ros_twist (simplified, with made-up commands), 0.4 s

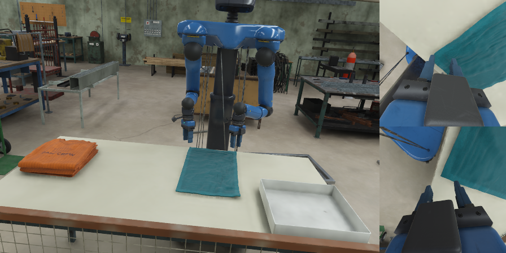R 223 -203 62, 12 7 -99, 85 51 13, 55. L 263 86 70, 10 0 -99, 65 -76 7, 40. Base. Camera 1819 -109 736, -94 -5 -35, -8 99 6

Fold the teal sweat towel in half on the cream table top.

right_twist: {linear: {x: 0.008, y: 0.015, z: -0.002}, angular: {x: -0.04, y: 0.07, z: -0.23}}
right_gripper: {position: 0.055}
left_twist: {linear: {x: 0.008, y: 0.001, z: 0.000}, angular: {x: 0.06, y: 0.05, z: -0.93}}
left_gripper: {position: 0.040}
cmd_vel: {linear: {x: 0.000, y: 0.000}, angular: {z: 0.000}}
